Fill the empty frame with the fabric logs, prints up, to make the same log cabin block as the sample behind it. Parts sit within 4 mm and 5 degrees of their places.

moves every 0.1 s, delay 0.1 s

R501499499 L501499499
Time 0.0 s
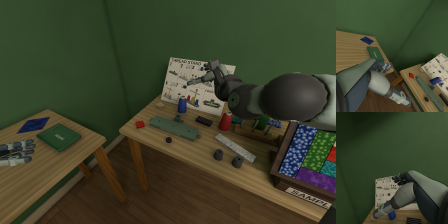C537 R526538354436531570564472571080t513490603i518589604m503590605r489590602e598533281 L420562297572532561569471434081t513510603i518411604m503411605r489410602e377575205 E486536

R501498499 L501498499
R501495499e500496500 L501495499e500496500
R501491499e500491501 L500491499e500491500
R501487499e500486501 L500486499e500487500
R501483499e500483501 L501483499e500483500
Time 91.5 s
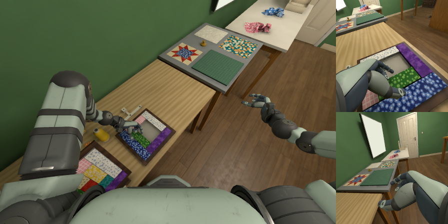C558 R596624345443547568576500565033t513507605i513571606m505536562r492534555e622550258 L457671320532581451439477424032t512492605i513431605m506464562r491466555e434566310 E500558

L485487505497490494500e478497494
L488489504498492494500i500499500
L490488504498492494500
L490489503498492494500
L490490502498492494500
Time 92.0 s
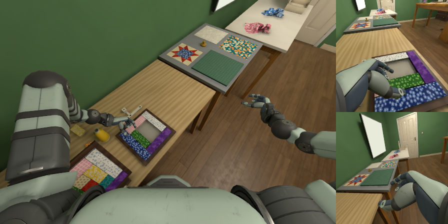C558 R596624346443547568576500565033t513507605i513571606m505536562r492534555e623550258 L451663323548574454451480415033t512492605i513430605m506464562r491466555e423563307 E500558

L490490502499492494500
L490490503499492495500
L491490503499492495500
L491490502499491495500
L490490502499491495500
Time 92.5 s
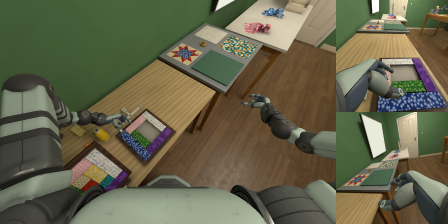C558 R596624346443547568576500565033t513507605i513571606m505536562r492534555e622550259 L445657325564567461464482409033t512492605i513430605m506464562r491466555e414563303 E500558

L489489503500491495500
L486484504501488495500
L482480505502484496500
L481477505502482497500
L482477505502482498500
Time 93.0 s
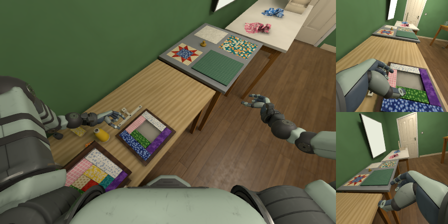C558 R596624346443547568576500565033t513507605i513571606m505536562r492534555e622550258 L439649328576561478483485403033t512492605i513430605m506464562r491466555e406559297 E500558

L482478505503482499500
L482478506503482499500
L483478506503482499500
L483477506503482500500
L482477505503482500500
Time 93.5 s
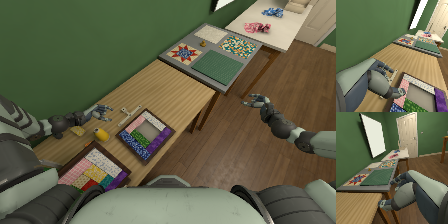C558 R596624346443547568576500565033t513507605i513571606m505536562r492534555e622550259 L429637333581559508518490402033t512492605i513430605m506464562r491466555e401548289 E500558

L482477505503482500500
L482477506503482499500
L482476507504482498500
L482475507505482498500
L480474507505482498500e505484492
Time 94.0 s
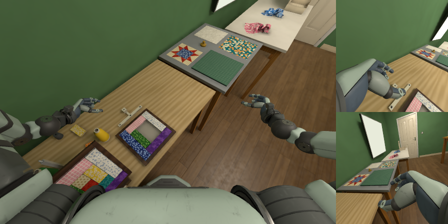C558 R596624346443547568576500565033t513507605i513571606m505536562r492534555e622551259 L420625337574557536547494412033t512492605i513430605m506464562r491466555e400537282 E500558

L479473508505483498500
L479472509506484498500
L481475508505486498500
L485480506504490499500
L492489503502495499500
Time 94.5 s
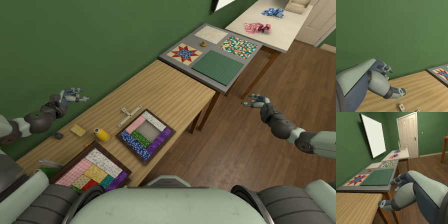C558 R596624346443547568576500565033t513507605i513571606m505536562r492534555e623551259 L407610344559548564574500432033t512492605i513430605m506464562r491466555e403528277 E500558

L497496500
hold
hold
hold
B495503501
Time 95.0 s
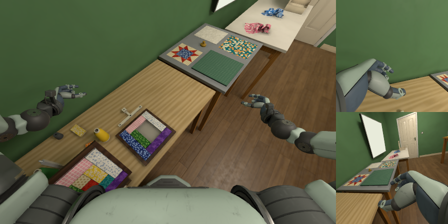C558 R596624346443547568576500565033t513507605i513571606m505536562r492534555e623551259 L405607345557547568577500436033t512492605i513430605m506464562r491466555e405526276 E500558

B486508502
B476514504
B466519506
B458524507
B452527508
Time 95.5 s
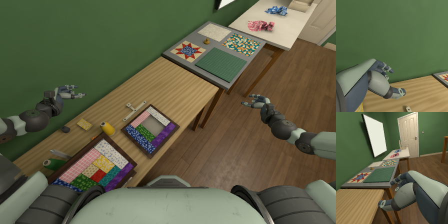C558 R596624345443547567576500565033t513507605i513571606m505536562r492534555e623550259 L405607343557547568577500436033t512492605i513430605m506464562r491466555e405526277 E500558

B448529509
B445531510
B444532510
B444531509
B447530509
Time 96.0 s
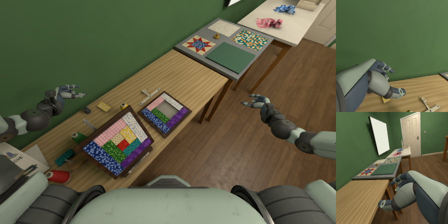C558 R596624346443547567576500565033t513507605i513571606m505536562r492534555e624551261 L405607344557547568577500436033t512492605i513430605m506464562r491466555e406526279 E500558

B452527508
B458524507
B466519506
B475514505
B484509503
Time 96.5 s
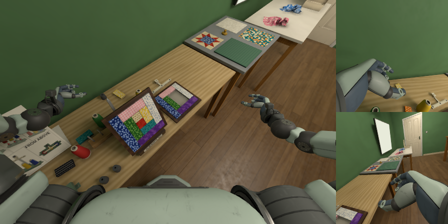C558 R597624346443547568576499565033t513507605i513571606m505536562r492534555e624551261 L405607345557547568577500436033t512492605i513430605m506464562r491466555e406526279 E500558

hold
hold
hold
hold
hold
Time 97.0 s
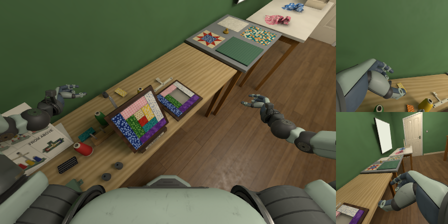C558 R596625346443547567576500565033t513507605i513571606m505536562r492534555e622551258 L405607345557547568577500436033t512492605i513430605m506464562r491466555e404526276 E500558

hold
hold
hold
hold
L495508496499501501500
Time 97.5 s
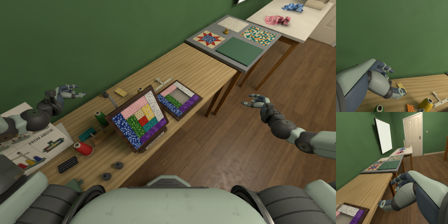C558 R596624346443547568576499565033t513507605i513571606m505536562r492534555e623551259 L405607345557547568577500436033t512492605i513430605m506464562r491466555e405526276 E500558

L489517491497503502500
L484528488495505504500
L482536487494506506500t500502500i500497500
L481542486494507506500t500505500i500495500
L481542487495508505500
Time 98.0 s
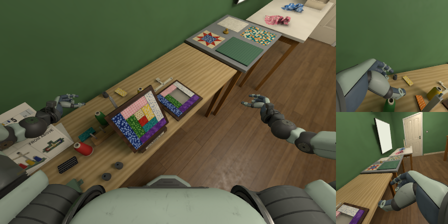C558 R596624346443547568576500565033t513507605i513571606m505536562r492534555e623551259 L398621340558556559571500430035t512493605i513428605m506464562r491466555e399534278 E500558

L481542487496508504500
L482542486496508505500
L482542486496508505500
L482541487496507505500
L483540487495507508500
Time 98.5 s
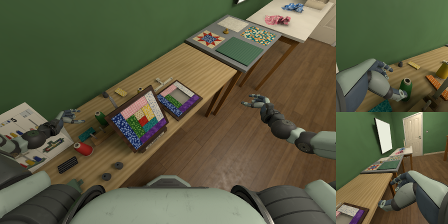C558 R596624346443547568576500565033t513507605i513571606m505536562r492534555e623551259 L389642333561565546561500421040t512497605i513425605m506464562r491466555e388553277 E500558

L484539488493507511500
L485538489492506512500
L486536489492505512500
L488529490495504509500
L491522492497503506500
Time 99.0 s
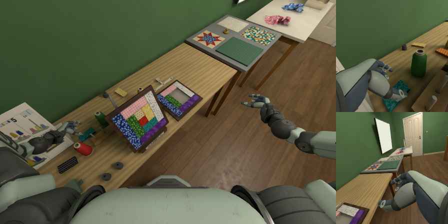C558 R596624346443547568576500565033t513507605i513571606m505536562r492534555e623551259 L379667326551581529550500413041t512497605i513425605m506464562r491466555e387568278 E500558

L495512495
L499503498
hold
hold
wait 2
L500499499
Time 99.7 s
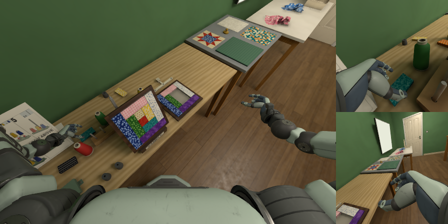C558 R596624346443547568576500565033t513507605i513571606m505536562r492534555e623551259 L377671324548584526548500413041t512497605i513425605m506464562r491466555e386573279 E500558

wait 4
L501499500
hold
hold
hold
L500511500
L500522501
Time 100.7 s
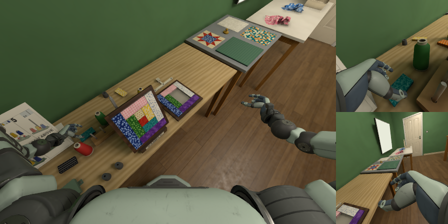C558 R596624346443547568576500565033t513507605i513571606m505536562r492534555e623551259 L378672325548584526548500413041t512497605i513425605m506464562r491466555e386573279 E500558

L500525500
L500521500i500501500
L501515499t500496500i500505500
L501509499t500493500i500508500
L501504499t500490500i500510500
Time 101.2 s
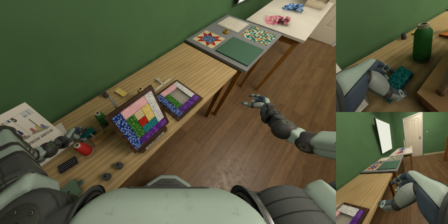C558 R596624346443547568576500565033t513507605i513571606m505536562r492534555e623551259 L378683325548584526548500413037t512496605i513428605m506464562r491466555e387584278 E500558

Lt500490500i500504500
Lt500492500i500505500
L500499499t501497499i501508499m500500499
Lt501490498i501517497m500500497r500500498
Lt502482497i503523495
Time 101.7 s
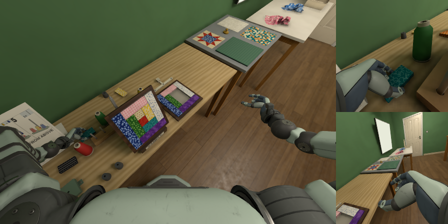C558 R596624346443547568576500565033t513507605i513571606m505536562r492534555e623551259 L378684325548584526549500413028t512490605i513434605m506464562r491466555e388586278 E500558

Lt501480497i502520496m500500497r500500497
Lt502476496i503521495m500500497
L500498499i502521495r500500498
L500494499m500500497r500500498
L500490499r500500498
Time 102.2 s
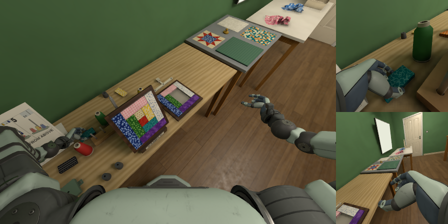C558 R596624346443547568576500565033t513507605i513571606m505536562r492534555e623551259 L378683325548584526549500413027t512489605i514436605m506463557r491466552e388585278 E500558

L500484499
L500479499m500500498r500499498
L500471500
L500464499
L501459499m500499499r500499498e504461504
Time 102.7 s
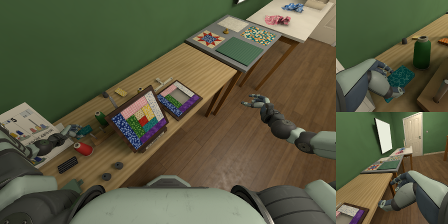C558 R596624346443547568576499565033t513507605i513571606m505536562r492534555e623551259 L378674325548584526549500413027t512489605i514436605m506463554r491465549e386575278 E500558

L501456499e508461506
L500455500
L500455500
L501455499
L500457499
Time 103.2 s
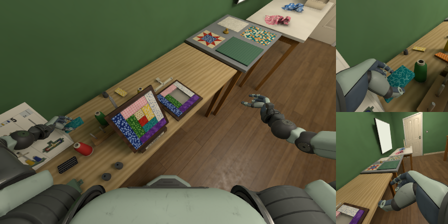C558 R596624346443547568576500565033t513507605i513571606m505536562r492534555e623551259 L378648325548584526549500413027t512489605i514436605m506463553r491464547e390553280 E500558

L500465499
L500475499500500500500
L500487500
Lt503477495m500500499r500499500
L500500499
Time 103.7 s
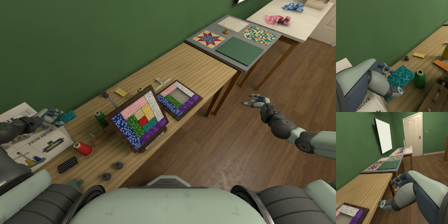C558 R596624346443547568576500565033t513507605i513571606m505536562r492534555e622551259 L377634325548584526549500413027t512489605i514436605m506463553r491464547e396540280 E500558

hold
hold
B505497499
B513492498
B523487496
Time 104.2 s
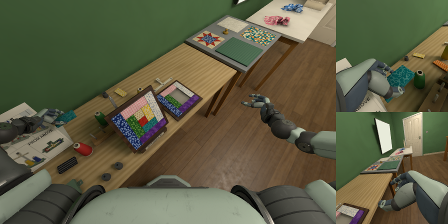C558 R597623346443547568576499565033t513507605i513571606m505536562r492534555e623551260 L378634326548584527549500413027t513488604i514435606m506463552r491464547e396541280 E500558

B532482494
Lt503479496 B539477492
B545473491
B549470491
B553469490
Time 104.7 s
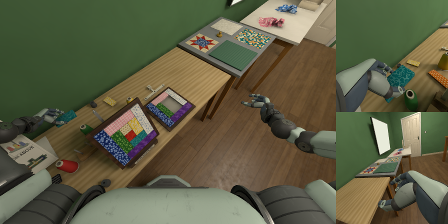C558 R597624346443547568576500565033t513507605i513571606m505536562r492534555e621551257 L378634326548584526549500413027t514489604i514436606m506463552r491464547e394541277 E500558

B554468490
B554468490
B553468490
B549471490
B543474492
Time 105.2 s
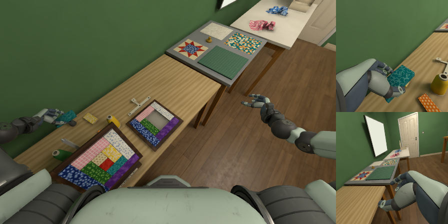C558 R596624346443547568576500565033t513507605i513571606m505536562r492534555e623550258 L378634325548584526549500413027t514489604i514436605m506463552r491464547e396540279 E500558

B538477493
B531482494
B522488496
B513493498
hold
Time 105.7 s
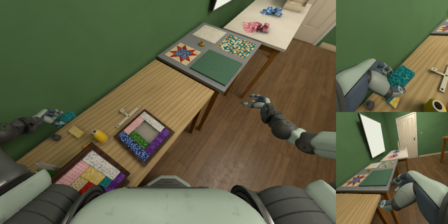C558 R596624345443547567576500565033t513507605i513571606m505536562r492534555e621550256 L377634324548584526549500413027t514489604i514436605m506463552r491464547e394540277 E500558

hold
hold
hold
Lt501479496
hold
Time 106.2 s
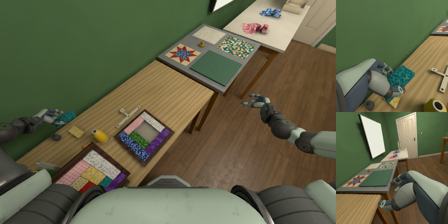C558 R596623346443547568576499565033t513507605i513571606m505536562r492534555e623550260 L378634325548584527549500413027t514489604i514436605m506463552r491464547e396541280 E500558

hold
hold
hold
hold
L509502506
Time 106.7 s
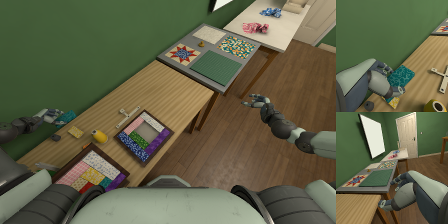C558 R596624346443547568576499565033t513507605i513571606m505536562r492534555e623551259 L378634325548584526549500413027t514489604i514436605m506463552r491464547e396540280 E500558

L520505515
L531508523
L538510528
L542511530
L542511530500499500500
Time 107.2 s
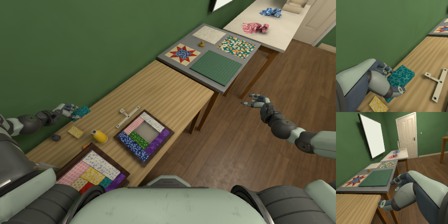C558 R596624346443547568576500565033t513507605i513571606m505536562r492534555e623551259 L390638335548584526549500413027t514489604i514436605m506463552r491464547e402540286 E500558

L542511531
L541510531
L542511530
L543512526500499501500
L546512516
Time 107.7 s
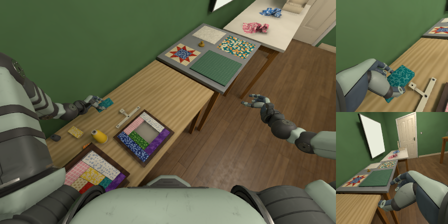C558 R596624346443547568576500565033t513507605i513571606m505536562r492534555e622550259 L415645354548584527549499413027t514489604i514436605m506463552r491464547e416543298 E500558

L548512503501499500500
L546512487e528504511
L543512474
L541512467500499500500
L539511466
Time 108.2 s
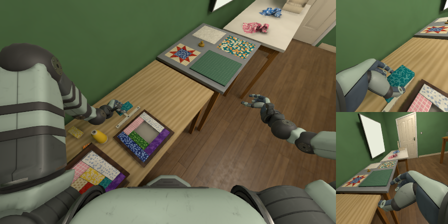C558 R596624345443547568576500565033t513507605i513571606m505536562r492534555e622550258 L440652350547584528551500414027t514489604i514436605m506463552r491464547e431545304 E500558

L540511466
L540512466
L537513468
L533514470500499500500
L529521474t500479496
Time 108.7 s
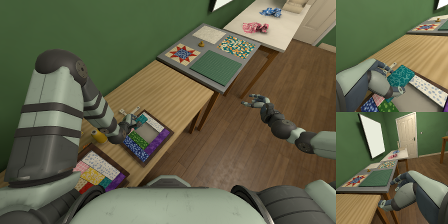C558 R596624346443547568576500565033t513507605i513571606m505536562r492534555e622551259 L462659332547584528551500414027t514489604i514436605m506463552r491464547e441550308 E500558

L524531479
L516535486
L507531493
L502520497
L500508498
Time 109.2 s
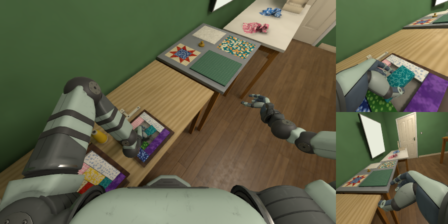C558 R596624346443547568576500565033t513507605i513571606m505536562r492534555e622550258 L472675324547584528552500415027t512488604i514436606m506463552r491464547e440573311 E500558

L499501498
hold
Lt503480496
hold
hold
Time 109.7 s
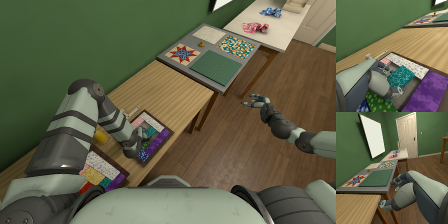C558 R596624346443547568576500565033t513507605i513571606m505536562r492534555e622550259 L472676324546584528552500415027t512489604i514436605m506463552r491464547e441574311 E500558

hold
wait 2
L498500499t502478496
hold
hold
L499500500500499499500
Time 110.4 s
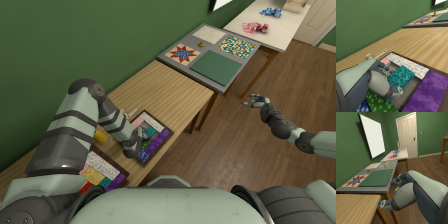C558 R596624346443547568576500565033t513507605i513571606m505536562r492534555e622550259 L472676324546584528552500415027t513489604i514436605m506463552r491464547e441574311 E500558

L501502501502496497500
L503504503504493496500
L502506503503495497500
L499507500
L498504497
